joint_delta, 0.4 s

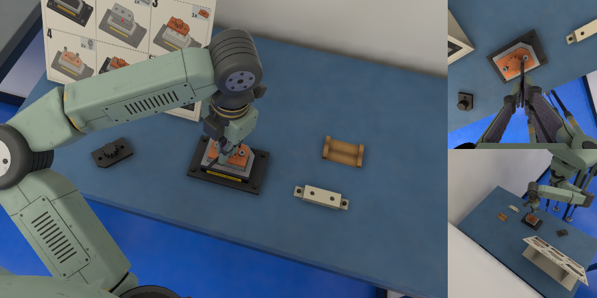R joints -76 112 62 117 57 105 -34, 573 68 140, -4 3 -100, -28 -96 -2, 5. Torso joints 569. Base. Camera 246 -97 796, 44 22 -87, 48 -88 1

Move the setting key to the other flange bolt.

R392492450607552418214495
